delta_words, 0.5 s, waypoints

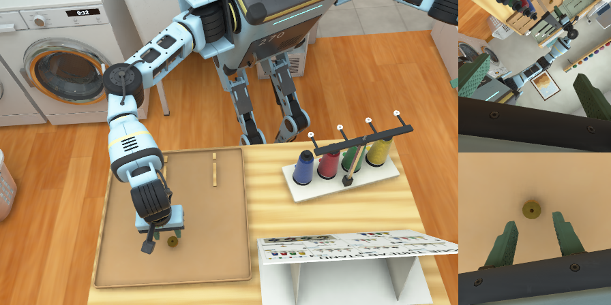R -219 937 375, -2 100 0, -100 -2 -8, 46. L 529 690 646, -91 38 -16, -18 -73 -65, 110. Base. Camera 1008, -5 83 56, 100 6 0

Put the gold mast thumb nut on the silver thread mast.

R right 4 down 43 away 2 cw 11 L right 0 B500500500
